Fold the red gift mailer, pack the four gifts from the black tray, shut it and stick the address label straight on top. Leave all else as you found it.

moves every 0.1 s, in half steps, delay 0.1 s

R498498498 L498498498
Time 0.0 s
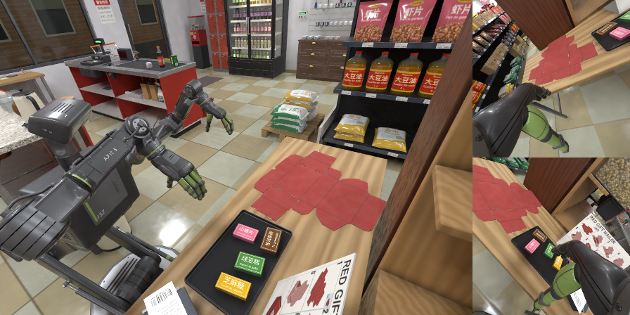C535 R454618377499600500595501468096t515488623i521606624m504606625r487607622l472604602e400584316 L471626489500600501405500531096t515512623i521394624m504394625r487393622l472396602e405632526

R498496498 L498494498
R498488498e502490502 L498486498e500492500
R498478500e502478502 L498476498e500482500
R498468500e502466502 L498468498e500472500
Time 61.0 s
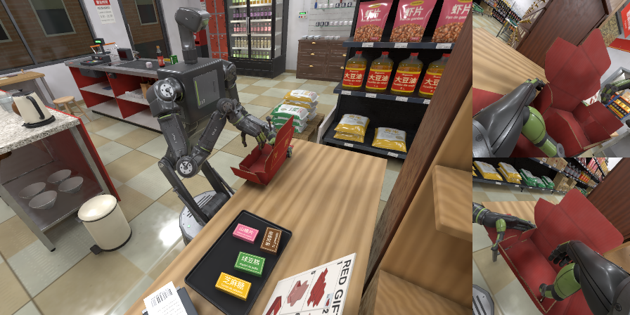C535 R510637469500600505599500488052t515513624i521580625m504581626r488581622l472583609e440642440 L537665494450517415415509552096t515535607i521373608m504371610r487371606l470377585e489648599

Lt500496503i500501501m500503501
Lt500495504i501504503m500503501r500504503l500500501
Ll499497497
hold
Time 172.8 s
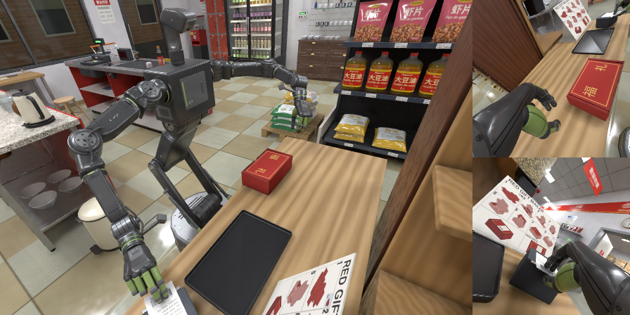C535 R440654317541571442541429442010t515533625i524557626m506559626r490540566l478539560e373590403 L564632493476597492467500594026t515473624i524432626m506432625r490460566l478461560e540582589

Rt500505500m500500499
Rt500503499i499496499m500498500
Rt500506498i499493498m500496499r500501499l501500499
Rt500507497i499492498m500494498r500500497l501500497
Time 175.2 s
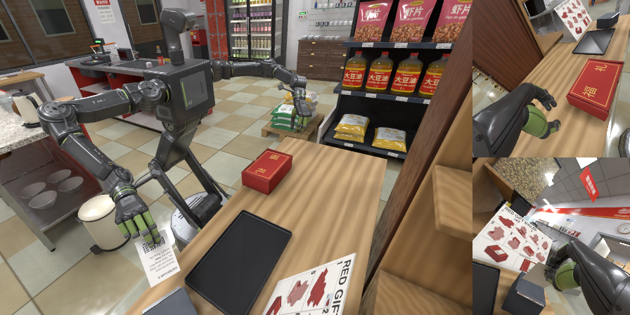C535 R440622337541571442541429443000t515540623i524551625m506553624r490543556l478542551e354569413 L564632493476597491466500594026t515474624i524432626m506432625r490460566l478461560e540582590

R556498593498496498500
R558498593497494495500
R556498593497492495500
R556498593497490495500
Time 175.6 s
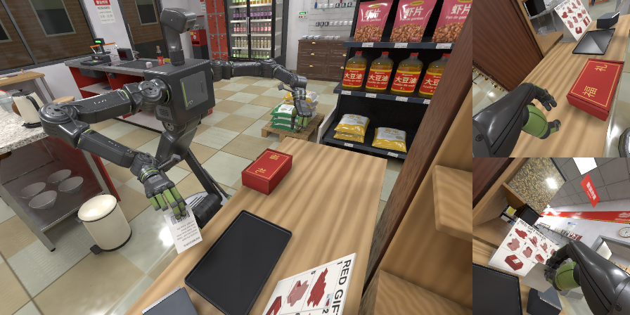C535 R453622357544569442541428445000t515540623i524551625m506553624r490543556l478542551e355570412 L564632493476597491466500594026t515474624i524432626m506432625r490460566l478461560e540582590

R556498593497490495500
R556498593495490495500
R554498592495490495500
R554498590495490495500
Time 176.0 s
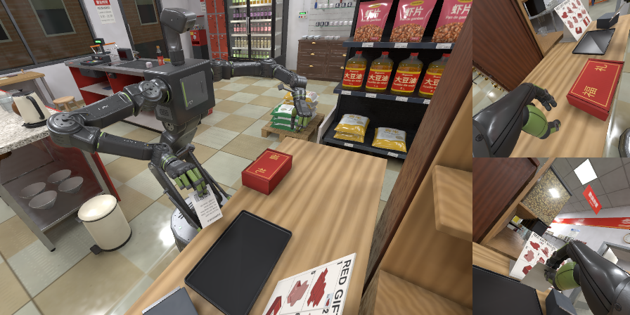C535 R466622378550566444543425450000t515540623i524551625m506553624r490543556l478542551e361576408 L564632493476597491466500594026t515474624i524432626m506432625r490460566l478461560e540582590

R556498591497490495500
R556496593497490495500
R554496592495490495500e569566485
R554498590495490493500e578566489
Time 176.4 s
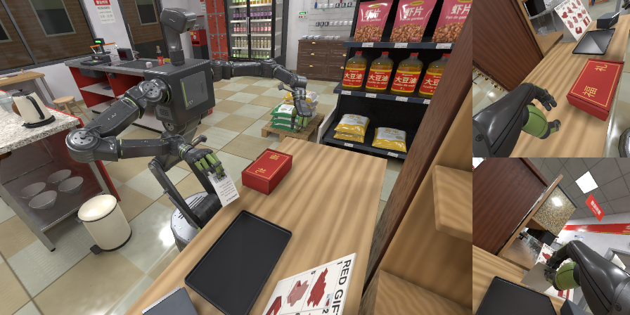C535 R478622398556562445544422456000t515540623i524551625m506553624r490543556l478542551e372589403 L564632493476597491466500594026t515474624i524432626m506432625r490460566l478461560e540582590

R556498591495490493500e583568495
R554498592497490495500e586572506
R554498590497490495500e589570514
R554500590495490495500e594566521
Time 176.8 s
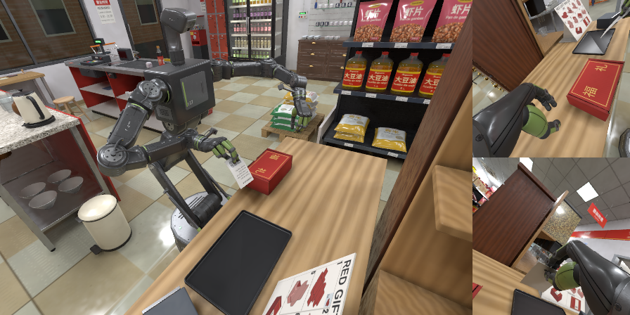C535 R491622418562558448544419462000t515540623i524551625m506553624r490543556l478542551e390604402 L564632493476597491466500594026t515474624i524432626m506432625r490460566l478461560e540582590

R554502590495490495500e595560529
R556506589497492495500e592556537
R557510587497492495500e590552547
R557516587496494497500e586548552
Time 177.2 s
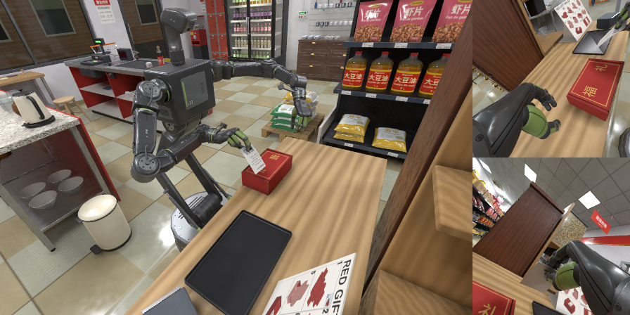C535 R504623438568554450543416467000t515540623i524551625m506553624r490543556l478542551e410618409 L564632494476597491466500594026t515474624i524432626m506432625r490460566l478461560e540582590

R557520585498496498500e584544560
R551520580e576536561
R530512549
R508502515
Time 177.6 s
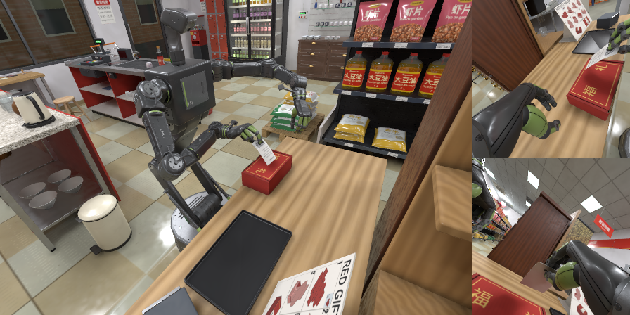C535 R517628456569553451543415470000t515540623i524551625m506553624r490543556l478542551e429628422 L564632494476597491466500594026t515474624i524432626m506432625r490460566l478461560e540582590

hold
hold
hold
hold
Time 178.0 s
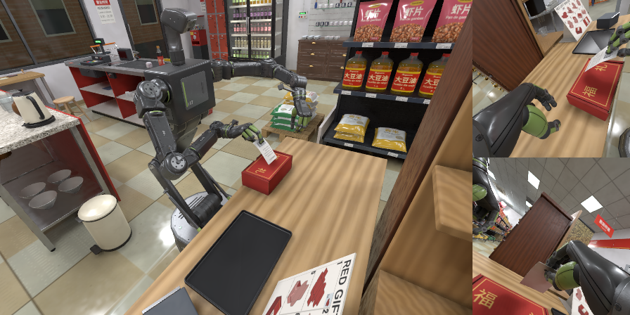C535 R517628456569553451543415470000t515540623i524551625m506553624r490543556l478542551e430629423 L564632494476597491466500594026t515474624i524432626m506432625r490460566l478461560e540582590

R496498497
hold
hold
hold
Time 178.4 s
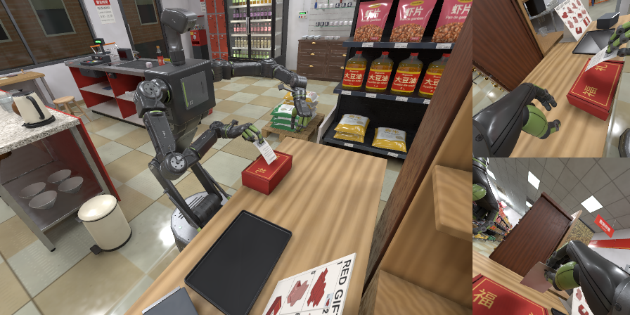C535 R517628456570553451543415470000t515540623i524551625m506553624r490543556l478542551e430629423 L564632494476597491466500594026t515474624i524432626m506432625r490460566l478461560e540582590

R503514492505500497500 L493498493500502498500
R510528485509500493500 L488500484500508498500
R512534484509498493500 L471504460501520494500
R510534485509498493500 L457508433499534490500e515502437
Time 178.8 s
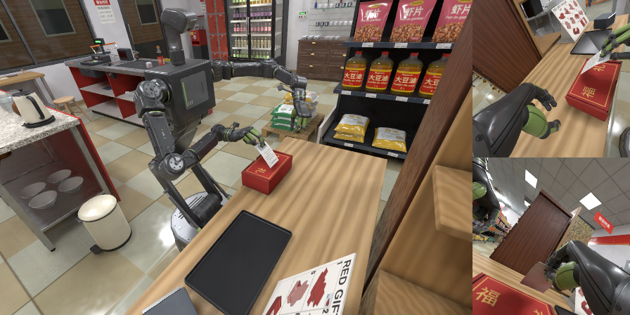C535 R519632454571553453541415466000t515540623i524551625m506553624r490543556l478542551e429630423 L563633491476597492471501596026t515474624i524432626m506432625r490460566l478461560e540582588

R503534490 L450508422498540488500
R496532497500500498500 L450508422498540488500
R485530508499500496500e495508507 L448512424497540490500
R478530515497500494500 L448510424497540490500
